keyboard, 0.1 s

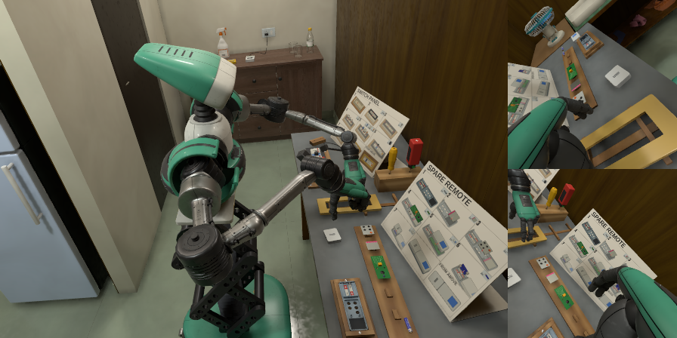R 191 677 751, 1 100 0, 91 -1 41, 66, tips 16 6 125, 23 87 126, 6 87 126, -10 40 66, -21 39 60. L 287 912 1117, -1 100 1, -2 -1 100, 96, tips 15 12 123, 24 -105 124, 7 -106 125, -10 -40 66, -22 -39 60. Base. Camera 993, -6 56 83, 99 10 0

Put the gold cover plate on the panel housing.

-
